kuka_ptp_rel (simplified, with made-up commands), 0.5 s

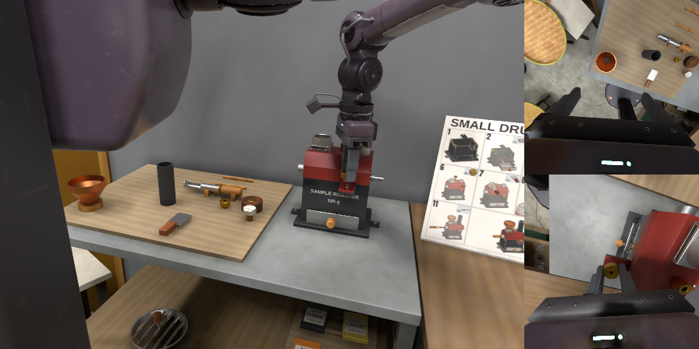R joints 106 77 -122 107 -73 -1 -157, 405 -398 163, 0 0 -100, 100 10 0, 26. L joints 138 40 -130 109 -73 31 152, 462 211 352, 0 0 -100, 0 -100 0, 110. Torso joints 837. Base. Camera -337 -254 439, 93 5 -36, 6 -100 2

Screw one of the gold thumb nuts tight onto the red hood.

R: PTP_REL {A1 -1.02, A2 -0.16, A3 -0.27, A4 -0.49, A5 1.16, A6 -0.30, A7 0.10}
R: GRIP(0.0)
